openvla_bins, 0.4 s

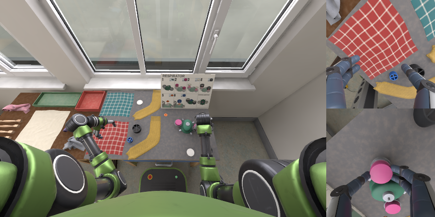R 261 135 880, 0 54 84, -48 74 -47, 42, tips 0 -30 145, 12 30 146, -12 29 147. L -380 151 792, 0 54 84, 71 -59 38, 93, tips 0 56 145, 12 -54 146, -12 -54 146. Base. Head 0 57. Camera 1633, 0 -54 -84

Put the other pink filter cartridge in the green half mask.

127 130 131 128 128 128 55 128 128 128 128 128 128 128 128 128 128 128 128 128 128 128 188 128 128 128 128 128 128 128 128 128 128 128 128 128 128
